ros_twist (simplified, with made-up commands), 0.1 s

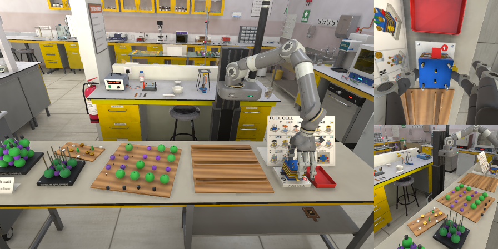R 680 209 102, 5 0 -100, 100 3 5, 73, tips 0 -50 176, 30 95 176, 0 46 178, -30 95 176. Base. Camera 1484 -381 775, -87 3 -49, 1 100 3

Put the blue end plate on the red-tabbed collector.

twist: {linear: {x: 0.001, y: 0.000, z: 0.063}, angular: {x: 0.00, y: 0.00, z: 0.00}}
gripper: {position: 0.075}
thumb: {thumb_x: 0.000, thumb_y: -0.016, thumb_z: 0.000}
index: {index_x: 0.000, index_y: 0.000, index_z: 0.000}
middle: {middle_x: 0.000, middle_y: 0.011, middle_z: 0.001}
ring: {ring_x: 0.000, ring_y: 0.000, ring_z: 0.000}
cmd_vel: {linear: {x: 0.000, y: 0.000}, angular: {z: 0.00}}
